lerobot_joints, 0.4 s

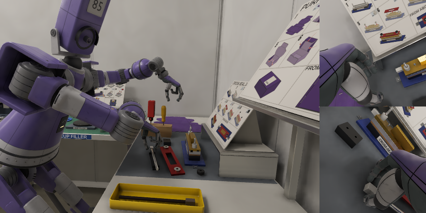R joints 90 -8 -92 98 24 -104 83, 397 168 28, 4 -17 -98, 98 21 0, 27, tips 15 26 124, 24 68 125, 6 68 125, -10 40 66. L joints 125 79 -80 115 72 -79 46, 501 352 252, 0 0 -100, -98 -17 0, 40, tips 15 -19 125, 24 -74 125, 6 -75 125, -10 -40 66. Torso joints 395. Base. Camera 488 -745 382, -6 99 -16, 100 6 2
{"right_j1.pos": 90.1, "right_j2.pos": -8.0, "right_j3.pos": -92.3, "right_j4.pos": 97.6, "right_j5.pos": 23.7, "right_j6.pos": -103.9, "right_j7.pos": 82.8, "right_grip.pos": 28, "right_thumb_x.pos": 15.1, "right_thumb_y.pos": 25.9, "right_thumb_z.pos": 124.4, "right_index_x.pos": 24.2, "right_index_y.pos": 68.4, "right_index_z.pos": 125.2, "right_middle_x.pos": 6.2, "right_middle_y.pos": 68.1, "right_middle_z.pos": 125.1, "right_ring_x.pos": -9.8, "right_ring_y.pos": 40.3, "right_ring_z.pos": 65.7, "left_j1.pos": 125.2, "left_j2.pos": 79.4, "left_j3.pos": -79.6, "left_j4.pos": 115.3, "left_j5.pos": 71.6, "left_j6.pos": -78.6, "left_j7.pos": 46.5, "left_grip.pos": 42, "left_thumb_x.pos": 14.9, "left_thumb_y.pos": -19.2, "left_thumb_z.pos": 124.6, "left_index_x.pos": 23.5, "left_index_y.pos": -74.1, "left_index_z.pos": 125.1, "left_middle_x.pos": 6.3, "left_middle_y.pos": -74.6, "left_middle_z.pos": 125.0, "left_ring_x.pos": -10.1, "left_ring_y.pos": -40.4, "left_ring_z.pos": 66.3, "t1.pos": 395.0, "forward.pos": 0.0, "left.pos": 0.0, "turn_left.pos": 0.0}

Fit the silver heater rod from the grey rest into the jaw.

{"right_j1.pos": 90.1, "right_j2.pos": -8.0, "right_j3.pos": -92.3, "right_j4.pos": 97.5, "right_j5.pos": 23.8, "right_j6.pos": -103.9, "right_j7.pos": 82.8, "right_grip.pos": 12, "right_thumb_x.pos": 15.1, "right_thumb_y.pos": 33.9, "right_thumb_z.pos": 124.4, "right_index_x.pos": 24.2, "right_index_y.pos": 59.8, "right_index_z.pos": 125.3, "right_middle_x.pos": 6.2, "right_middle_y.pos": 59.2, "right_middle_z.pos": 125.6, "right_ring_x.pos": -9.9, "right_ring_y.pos": 40.3, "right_ring_z.pos": 65.8, "left_j1.pos": 125.2, "left_j2.pos": 79.4, "left_j3.pos": -79.6, "left_j4.pos": 115.3, "left_j5.pos": 71.7, "left_j6.pos": -78.6, "left_j7.pos": 46.5, "left_grip.pos": 42, "left_thumb_x.pos": 15.0, "left_thumb_y.pos": -19.0, "left_thumb_z.pos": 124.6, "left_index_x.pos": 23.5, "left_index_y.pos": -73.3, "left_index_z.pos": 125.2, "left_middle_x.pos": 6.3, "left_middle_y.pos": -74.1, "left_middle_z.pos": 125.1, "left_ring_x.pos": -10.1, "left_ring_y.pos": -40.4, "left_ring_z.pos": 66.6, "t1.pos": 395.0, "forward.pos": -0.2, "left.pos": -0.2, "turn_left.pos": 0.0}
